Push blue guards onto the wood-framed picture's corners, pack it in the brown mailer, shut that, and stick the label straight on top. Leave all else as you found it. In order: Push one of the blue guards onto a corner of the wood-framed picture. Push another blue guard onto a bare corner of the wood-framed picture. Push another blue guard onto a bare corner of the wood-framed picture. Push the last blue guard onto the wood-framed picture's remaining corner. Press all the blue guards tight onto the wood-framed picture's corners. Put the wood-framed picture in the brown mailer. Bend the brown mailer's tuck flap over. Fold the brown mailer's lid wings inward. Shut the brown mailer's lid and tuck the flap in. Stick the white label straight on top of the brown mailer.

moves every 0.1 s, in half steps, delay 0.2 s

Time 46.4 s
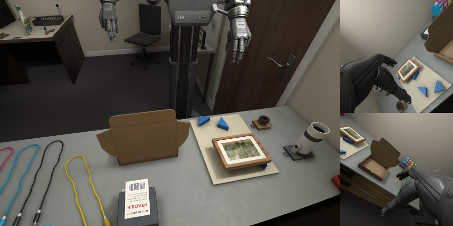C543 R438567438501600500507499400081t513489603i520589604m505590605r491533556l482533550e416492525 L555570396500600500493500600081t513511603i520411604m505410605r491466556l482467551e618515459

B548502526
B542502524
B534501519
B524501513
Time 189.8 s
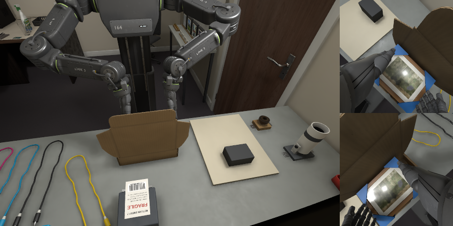C543 R468621369580560496445572458025t547587562i523620582m504628586r485621582l466603572e376570406 L483620372426560469433428519026t547413562i522379581m503371585r485378581l466397572e552550437

R503502507 L479502502m501512511
R491508508 L470510502
R480516509 L460518504
R474524509501500493500r500488511 L456526504r502513512
R474532509m502488511 L457532506
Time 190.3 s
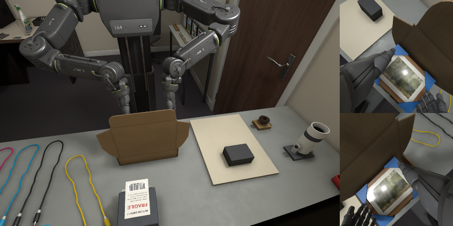C543 R465622370580559497445572458024t547587562i523620582m504628586r485621583l466603572e373571407 L481622372426559469434428519025t547413562i522379581m504372586r485378582l466397572e551551436

R482536508r501488510 L469536503
R492540506 L480540504498502505500
R502540506m502488511r501489509 L488542503
R509542505m502489510r500491508 L488542503
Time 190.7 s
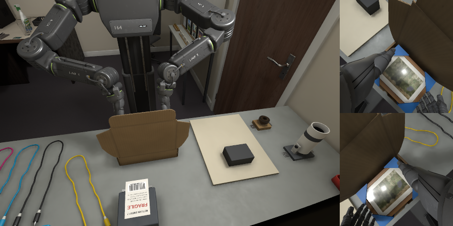C543 R460629370581559496445573459024t547587562i523620582m504627588r485619584l466603572e369573410 L477628373426559469434428520025t547413562i522379581m504373587r485379583l466397572e547556434

R511540504m502490509r500491507 L490542502r502511510
R509542505m502491508 L490542502r502510509
R509540505m502492508r501492507 L490540502m500509509
R509538507m502492507r501492507 L490538502m500509508
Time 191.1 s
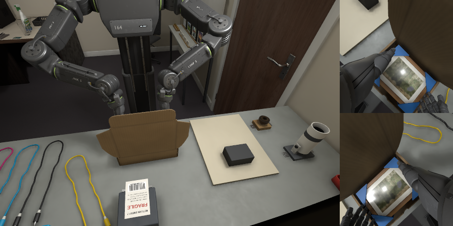C543 R459636370581559496445573459024t547587562i523620582m504626588r485619584l466603572e370577412 L477636373426559469434428520024t547413562i522379581m504373588r486380584l466397572e546561434

R511532504m502492507 L490532502m500508508r501509508
R509526505r500492507 L492528501m500507507
R509520505m502493507 L490520502m500506506r501508507
R509512505m502494506r500493507 L490514502
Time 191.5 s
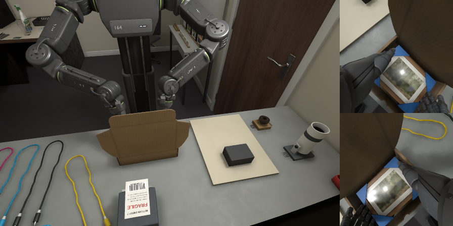C543 R459643370581559496445573459024t547587562i523620582m504627588r485619584l466603571e372580413 L477643373425559469434427520024t547413562i522379581m504373588r485380584l466397572e544565435

R509506505 L490508502m500507507r501507507
Rr500493507 L492502501m500507506r501507507
Rm502494506r500495505 Lr501506506
Lm500507506
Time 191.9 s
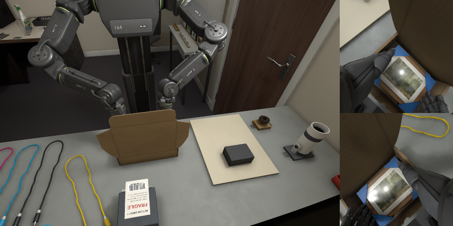C543 R459645370581559496445573459024t547587562i523620582m504627587r485620584l466603571e372580413 L477645373425559469434427520025t547413562i522379581m503373588r485380584l466397572e543566435

R511498504m502495505 Lm501505505
Rr500496505 Lr501506505
hold
Rm501495505r500495505 Lm500505505r501505505
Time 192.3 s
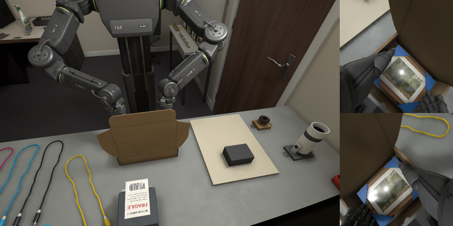C543 R460645370581559496445573459025t547587562i523620582m504628587r485621583l466604571e373581413 L477645373425559469435427520025t547413562i522379581m504372587r485379583l466397572e543566435

R507500506498498501500 L492500501499502498500r502506506
R509502505497498508500r500496504 L492504501502502490500m501504505e486514497
R509506505496500517500 L494506501504502483500r501506506e479522496
R508508503495500519500m501497503 L494508501504502479500m501504504e478528499
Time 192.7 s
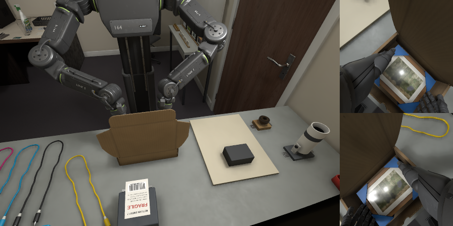C543 R460645370579561496444571458024t547587562i523621581m504627588r485620584l466603571e373581413 L476645373427561469433429520025t547413562i522379581m504372587r485379583l466397572e542567435

R508508503496500521500 L494508501503500477500m500504503r501505505e473522492
R506508504496502521500 L494510502503500477500
R503506503497502519500r500499499 L496506502503500481500m500502502
Rm499503497r500500498 L498504501m500501501r500502502
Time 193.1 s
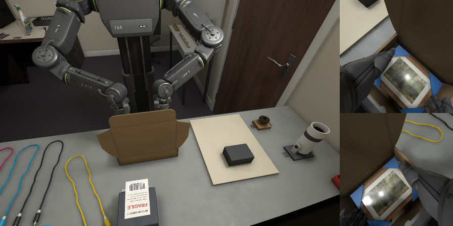C543 R460647370571571495435562457023t547587562i523621581m505625590r486617587l466603571e379580411 L476647373435571472424438519023t547413562i522379581m504375590r486382586l466397572e538570434

Rm499504496r500501497 Lm500497497r500501501
Rm499504496r500503495 Lm500496496
R501498502r499504493 Lm500496496r500499500
Rm499502498r499505492 Lr500499499
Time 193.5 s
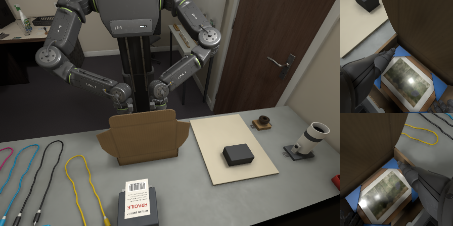C543 R461648370567574494431559457024t547587562i523621581m504627588r486617588l466603571e381581411 L476648373439574472421441518024t547413562i522379581m504374588r486383587l466397572e536571433

Rr499503495 Lr500496496
Rm500502498r500502498 Lr500499498
R496500502m500500499r500504497 Lr499497496
R494502501500498500500m500499501r500503498 L502500504
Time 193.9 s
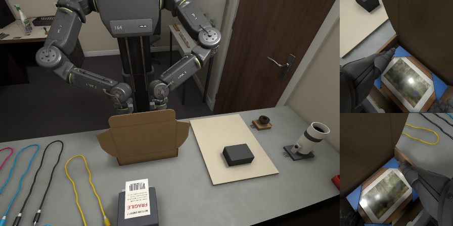C543 R461648370567574494432559457025t547587562i523621581m503629586r485621582l466603571e381581411 L476648373438574472421441518025t547413562i522379581m504372586r486382586l466397572e536571433

Rm500499500r500501500 L502502504
Rm500501499
Rm500501499 L501500502
Rr500501499
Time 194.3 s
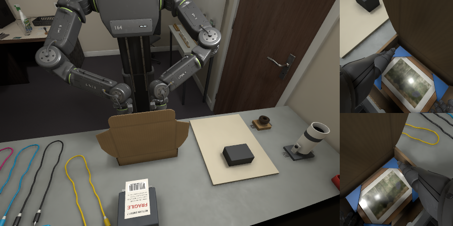C543 R460648370567574494432559456024t547587562i523621581m504627587r485622582l466603571e380581411 L476648373438574472421441518025t547413562i522379581m504372586r485382586l466397572e537571433

Rm500501498
hold
Rm500502498
Rm500503497r500501498
R498496501 L499494503m499499499
R498488501r500502497 L499488503497502499500
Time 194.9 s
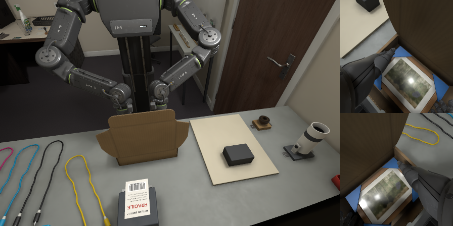C543 R460648370567574494432559456025t547587562i523621581m504628587r485622582l466603571e380581411 L476648373438574472421441518025t547413562i522379581m504372586r485382586l466397572e537571433

R498474501r500501498 L499474503
R498458501m500503497 L499458503m500499499
R498444501m500503496r500501499 L499444503m500499498
R498432501499500498500r500502498e485470487 L499434503500500504500e520464496
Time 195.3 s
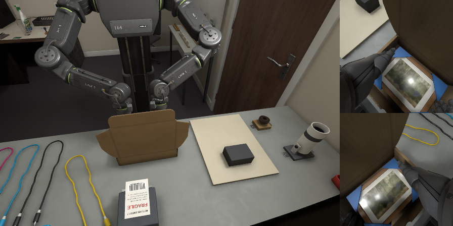C543 R460646370568574494432559457025t547587562i523621581m504628587r485621583l466603571e379579410 L476646373439574472421442520025t547413562i522379581m503372586r485382586l466397572e538569433

R494426502501500493500m500500499e476468489 L503426503500500509500
R492420501503500486500m500503496r500502498e465468494 L508420503498500516500m500499500r500497496
R492430501504500483500m500500499r500501498e463476501 L509428505498500516500
R494444501502500484500m500500499e470482502 L506444504498500516500
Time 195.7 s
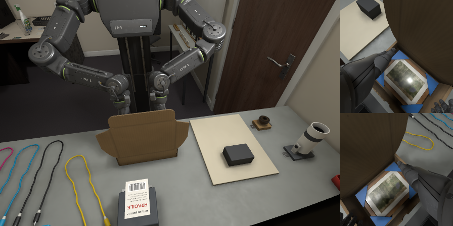C543 R460635370569572494433561457024t547587562i523621581m504627588r485622582l466603571e375574409 L476635373436572472423439520026t547413562i522379581m503371585r485382586l466397572e543563433

R496466502 L503466503498502512500
Rm500500499r500501499
R498494501m500503496 L501494502
R499498503499500498500
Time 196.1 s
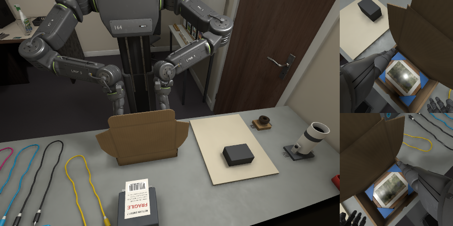C543 R459626370575566495438566458023t547587562i523621581m504625590r486621583l466603571e371572409 L477625373430566471428433521026t547413562i522379581m503371585r485381586l466397572e547560436

R499498503r500502498
hold
hold
R503494503502500499500 L509498505499504498500
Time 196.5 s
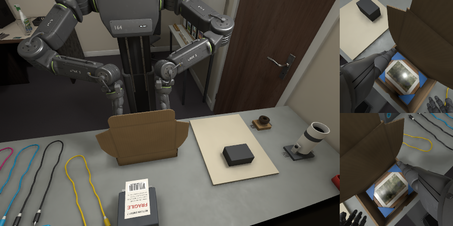C543 R459625370575566495439567458024t547587562i523621581m504626590r485622582l466603571e370572409 L477625373430565471429433521026t547413562i522379581m503371585r485381586l466397572e547560436

R511486504 L521496508498510494500
R523468507503500497500 L548490514493522490500
R536450513506500493500 L575484522488536483500
R544434516507500491500 L600480530486548478500
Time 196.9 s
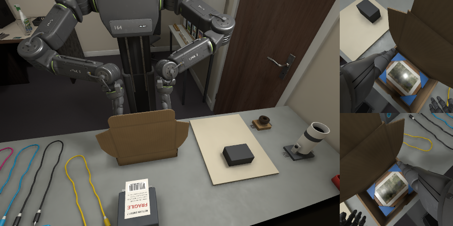C543 R460623370576565496439568458024t547587562i523621581m504626589r486622581l466603571e371572409 L481625374430567474428435526026t547413562i522379581m503371585r485381585l466397572e550559437

R551426517508500488500e529480481 L615478535484556474500
R554422518508500488500e533466475 L620476535484560472500
R554422518508500488500e531452471 L620476535484560472500
R553422516509500490500e533444470 L615476535484560472500
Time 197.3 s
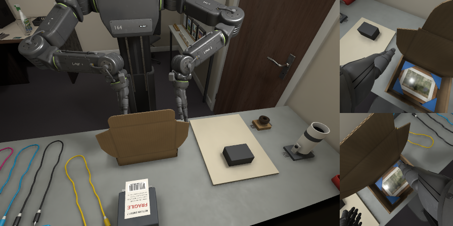C543 R469611373580560498444573462024t547587562i523621581m504626589r486622582l466603571e376568406 L500621380435575489432449553026t547413562i522379581m503371585r485381585l466397572e562552449

R549422513509500490500e532442473 L613476534484560472500
R546424506510500487500e530450478 L601480526484560472500
R540426498510500487500e530458483 L586486517483560470500
R531430482508500488500e526452484 L561492504485560470500
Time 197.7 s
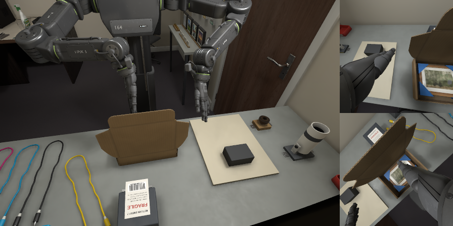C543 R478598375583555501448579466024t547587562i523621581m504626589r486622582l466603571e381559401 L520618386446584502449466579026t547413562i522379581m503371585r485381585l466397572e571546463

R522434466509500490500e525456487 L538496492485560470500
R515440454507500491500e524466490 L518502481484560472500
R511446445507502491500e523474492 L503506472484560472500
R508466442505502491500 L498508470484558472500
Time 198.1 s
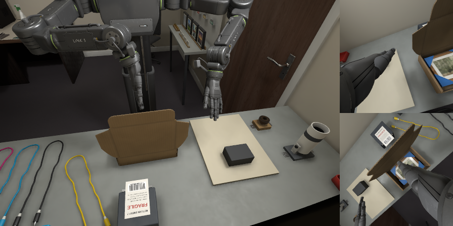C543 R483586370587550504453583470024t547587562i523621581m504626589r486622582l466603571e385551399 L529618385464593510476481595026t547413562i522379581m503371585r485381585l466397572e572544465

R507492445 L496508471483558470500
R504520455503500497500 L496508476484556472500e486494469
R503538466 L496508480484554474500
R500544480499500498500 L497506484486548478500
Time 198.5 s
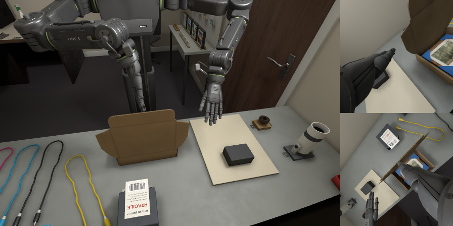C543 R485583360588546505456586473024t547587562i523621581m504626589r486622581l466603571e389550398 L530620380484598510509492599026t547413562i522379581m503371585r485381585l466397572e570544460

R499544492 L497504488487542480500
R497538499 L497504493491534484500
R497528503 L497504497493524488500r500498497
R497518503 L497502499497514493500
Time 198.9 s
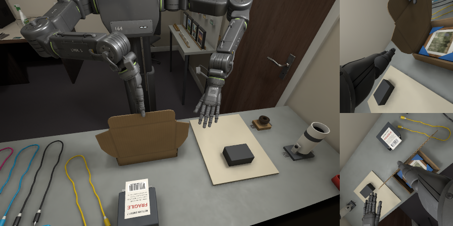C543 R486591357589546505457586473024t548587562i522620582m504626589r486622581l466603571e391555398 L530621377498600505534496594026t547413562i522379581m503371585r485380585l466397572e568543457

Rt497501500i501500499
hold
R498504501t494502500
Rt495502500
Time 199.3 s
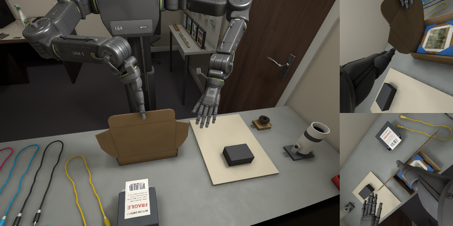C543 R486593358589546504457586472025t550586562i522620582m504626589r486622581l466603571e391555398 L530621377502600503540496592026t547413562i522379581m503371585r486381585l466397572e568543457

Ri502501499 L498498501
hold
Ri503501499
R496504506497500497500t494502501i503501500
R495506509489500496500
R494512516479500496500t492503501
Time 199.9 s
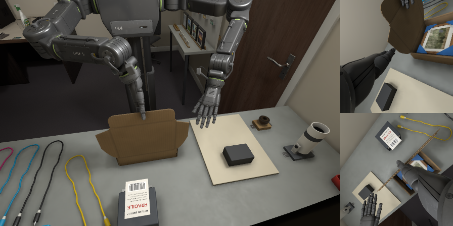C543 R486593358589546504457585472025t550586562i521620581m504626589r486622581l466603571e391555398 L530621377502600503540496592026t547413562i522379581m503371585r486381585l466397572e568543457

R494514522469500494500t493502501i504499501
R493518525464500492500i504498502
R494520527458500490500t492503501
R494524527458500490500t491504500i506500500
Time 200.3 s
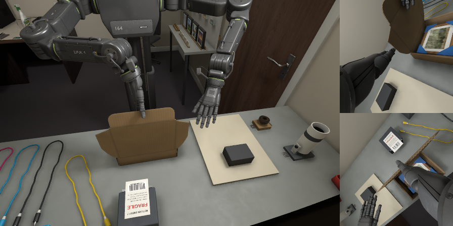C543 R485594360589545496458580458025t551585563i520619583m504626589r486622581l466603571e386557399 L530621377502600503540496592026t547413562i522379581m503371585r486381585l466397572e568543457

R495526524458498488500t489504500i507500499e473560523
R497528523458498488500i507501498e477578532
R496530521458498488500t487505500i508501498e480590539
R496534521456500489500t486504500i508502496e485592546
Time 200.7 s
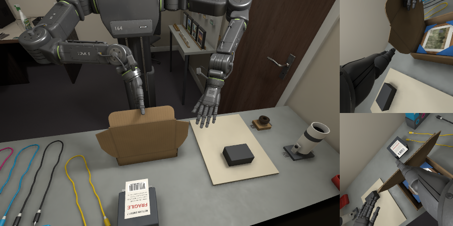C543 R484597364591539486461569438025t551586562i520619583m504626589r486622581l466603571e381565402 L530621377502600503540496592026t547413562i522379581m503371585r486381585l466397572e568543457

R496536521458500488500t485504500e487592551
R496540521465500489500e491588554
R494544520472500490500t488503500i504503496e494584557
R495548518477500493500t489503500i503504496e499578557
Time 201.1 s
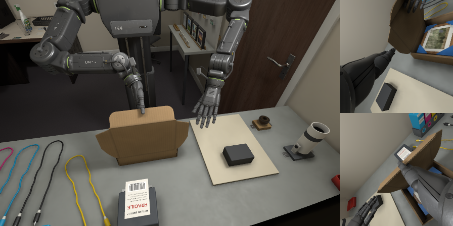C543 R484603367593530478465553423023t543588562i527620581m504626589r486622581l466603571e379580410 L530621377502600503540496592026t547413562i522379581m503371585r486380585l466397572e568543457

R495550513484500494500i498501500e502568556
R496546506491500495500t489503501i495498503e505554546
R496540502t490502501i494497504e506538534
R497526499t490502501i497498503
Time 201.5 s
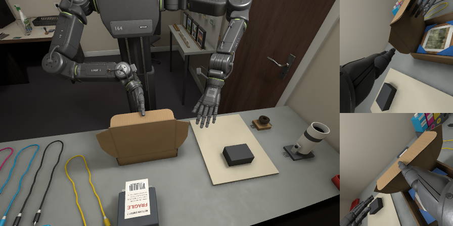C543 R484610369594525475466544417024t546588562i526622579m504626589r486622581l466603571e379591419 L530621377502600503539496592026t547413562i522379581m503371585r486380585l466397572e568543457

Rt490503501i498499502
Rt489503501
Ri499500500
Rt488503500
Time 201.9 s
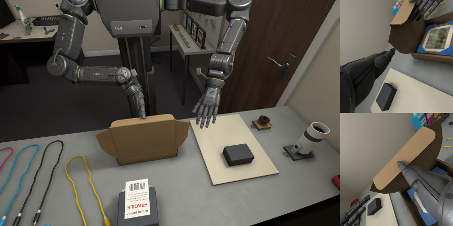C543 R484613369594524475466543416024t548587563i522620582m504626589r486622581l466603571e379594421 L530621376502600503540496592026t547413562i522379581m503371585r486380584l466397572e568543456

Ri500500499
R499500503i501501499 Lr500497496
R499488503504500498500i501500499m500500499e503504503
R498470501508500499500t488503500e506506504
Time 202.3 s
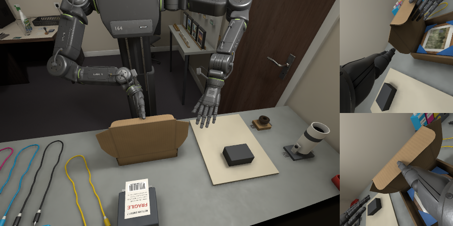C543 R484613369594524475466543416024t547587562i522620581m504626589r486622581l466603571e379594421 L530621377502600503540496592026t547413562i522379581m503371585r486380584l466397572e568543457

R498454496515500500500t487503500m500500499e509500496
R498444494520500500500t490503500i501500500m500504495e513494490
R496446511520500500500i501499501e512500497
R494456531516500502500e508510509
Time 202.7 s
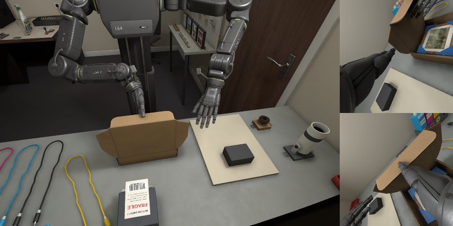C543 R484606368593526476466548420022t542588563i522620581m504624591r486622581l466603571e381594421 L530621376502600503540496592026t547413562i522379581m503371585r486380584l466397572e568543457

R489464550512500502500t496501500i501499501
R484470557508496503500t497501500i501500501
R472480551500486511500t498501500i501500501
R458490540494476520500t499500500i500501499
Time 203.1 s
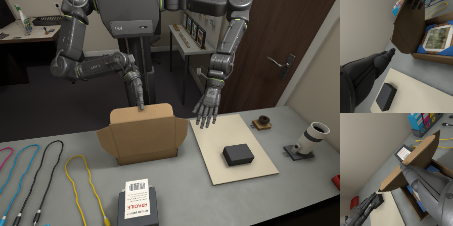C543 R482600375593530479465554424021t539590563i523619582m504626589r486622581l466603571e381596423 L530621376502600503540496592026t547413562i522379581m503371585r486379584l466397572e568543457

R443500525485464531500t506498500
R434508513479456537500t507498500
R428512510476452539500t505499500e415434485
R427514508474450542500t504499500e418430488
